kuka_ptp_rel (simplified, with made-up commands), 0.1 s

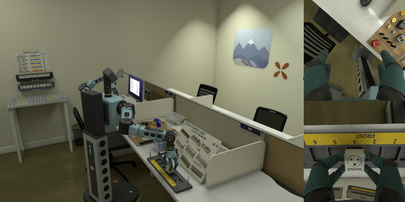R joints 94 140 -102 87 87 -80 -122, 38 -688 811, 0 0 -100, 35 94 0, 38, tips 19 -26 130, 19 28 131, -19 27 131, -19 -27 131. L joints 150 83 -112 126 -61 115 -22, 308 322 1072, 0 1 -100, 34 -94 -1, 112, tips 19 66 131, 19 -66 131, -19 -66 131, -19 66 131. Torso joints 616. Base. Camera -986 -1552 1672, 68 68 -28, 70 -71 -2

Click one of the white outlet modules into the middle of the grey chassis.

R: PTP_REL {A1 0.37, A2 0.03, A3 -0.31, A4 -0.42, A5 0.29, A6 0.20, A7 -0.49}
R: GRIP(23.0)
